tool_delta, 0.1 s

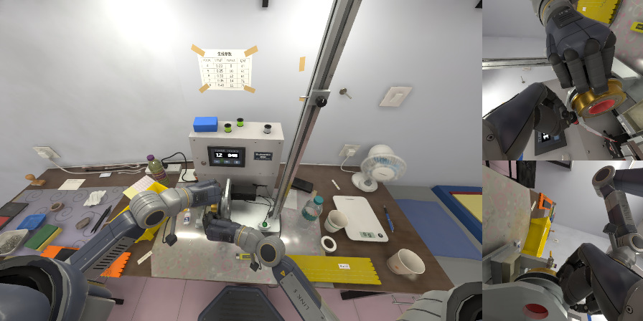R -101 550 260, -38 37 85, -93 -14 -35, 0, tips 21 44 80, 18 45 123, 6 43 75, -10 40 66, -22 39 59. L -98 495 332, 3 65 76, -100 5 0, 6, tips 15 -32 124, 16 -59 125, 7 -45 63, -10 -43 56, -22 -42 51. Base. Head 3 46. Camera 1504, 0 71 70, 100 0 0

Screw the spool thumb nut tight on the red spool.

R499490510502500500500t500500499i502490495m500500500r500500501l500500500 L500500502500500500507t500505500i500495500m500500503r501501503l500501502 B500500500 E500500
